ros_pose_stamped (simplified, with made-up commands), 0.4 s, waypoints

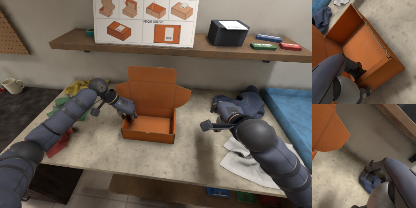R 501 -171 981, 34 1 -94, 94 0 34, 62, tips 15 8 124, 24 85 125, 7 85 125, -10 41 66, -21 39 59. L 543 212 865, 13 11 -99, -4 99 10, 4, tips 15 -38 124, 23 -58 124, 6 -58 124, -10 -43 56, -22 -42 51. Base. Head 8 44. Camera 135 11 1392, 71 10 -70, 14 -99 0
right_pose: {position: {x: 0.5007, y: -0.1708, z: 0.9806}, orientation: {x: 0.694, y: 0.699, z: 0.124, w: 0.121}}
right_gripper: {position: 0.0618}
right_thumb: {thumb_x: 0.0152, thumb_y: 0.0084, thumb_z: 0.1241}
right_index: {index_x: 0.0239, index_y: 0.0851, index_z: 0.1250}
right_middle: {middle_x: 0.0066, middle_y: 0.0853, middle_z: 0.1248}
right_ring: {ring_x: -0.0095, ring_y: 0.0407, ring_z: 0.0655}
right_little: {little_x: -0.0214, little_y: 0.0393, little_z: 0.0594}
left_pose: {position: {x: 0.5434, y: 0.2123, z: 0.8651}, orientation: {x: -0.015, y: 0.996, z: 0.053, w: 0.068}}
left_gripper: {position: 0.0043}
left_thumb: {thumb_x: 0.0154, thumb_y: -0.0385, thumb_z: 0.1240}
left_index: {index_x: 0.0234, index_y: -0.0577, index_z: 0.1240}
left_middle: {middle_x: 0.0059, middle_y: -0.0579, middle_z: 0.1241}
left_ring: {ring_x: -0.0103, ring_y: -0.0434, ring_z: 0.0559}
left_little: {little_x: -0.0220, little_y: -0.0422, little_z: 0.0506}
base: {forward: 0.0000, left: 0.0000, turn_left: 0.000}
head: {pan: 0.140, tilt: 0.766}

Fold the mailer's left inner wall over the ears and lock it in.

right_pose: {position: {x: 0.4985, y: -0.1705, z: 0.9819}, orientation: {x: 0.694, y: 0.698, z: 0.125, w: 0.122}}
right_gripper: {position: 0.0620}
right_thumb: {thumb_x: 0.0155, thumb_y: 0.0088, thumb_z: 0.1241}
right_index: {index_x: 0.0239, index_y: 0.0853, index_z: 0.1250}
right_middle: {middle_x: 0.0065, middle_y: 0.0855, middle_z: 0.1249}
right_ring: {ring_x: -0.0095, ring_y: 0.0407, ring_z: 0.0654}
right_little: {little_x: -0.0213, little_y: 0.0393, little_z: 0.0595}
left_pose: {position: {x: 0.5414, y: 0.2128, z: 0.8653}, orientation: {x: -0.015, y: 0.996, z: 0.053, w: 0.069}}
left_gripper: {position: 0.0000}
left_thumb: {thumb_x: 0.0189, thumb_y: -0.0579, thumb_z: 0.1164}
left_index: {index_x: 0.0223, index_y: -0.0495, index_z: 0.1214}
left_middle: {middle_x: 0.0055, middle_y: -0.0499, middle_z: 0.1204}
left_ring: {ring_x: -0.0104, ring_y: -0.0435, ring_z: 0.0560}
left_little: {little_x: -0.0215, little_y: -0.0418, little_z: 0.0512}
base: {forward: 0.0183, left: 0.0000, turn_left: -0.005}
